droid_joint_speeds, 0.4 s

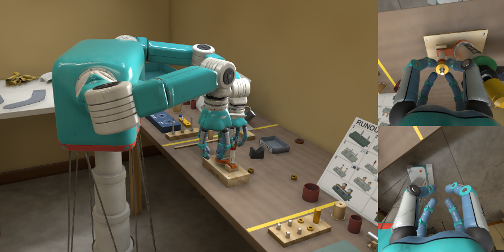R joints 61 95 -46 122 -75 93 3, 352 -389 321, 0 1 -100, -74 -67 -1, 28, tips 0 -21 123, 21 0 123, 0 21 123, -21 0 123. L joints 84 23 -82 79 -92 80 -133, 470 29 160, 0 0 -100, -90 43 0, 28, tips 0 21 123, 20 0 122, 0 -20 123, -21 0 123. Torso joints 536. Base. Camera 257 -1311 771, 3 93 -38, 100 -2 3

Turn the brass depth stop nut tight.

[0.00, 0.00, 0.00, 0.00, 0.00, 0.00, 0.00, 0.77, 0.000, 0.000, 0.000, 0.000, 0.000, 0.000, 0.000, 0.000, 0.000, 0.000, 0.000, 0.000, 0.00, 0.00, 0.03, 0.01, -0.01, 0.03, 2.06, 0.77, 0.000, 0.000, 0.000, -0.002, 0.000, 0.001, 0.000, 0.000, 0.000, 0.000, 0.000, 0.000, 0.000, 0.000, 0.000, 0.000]
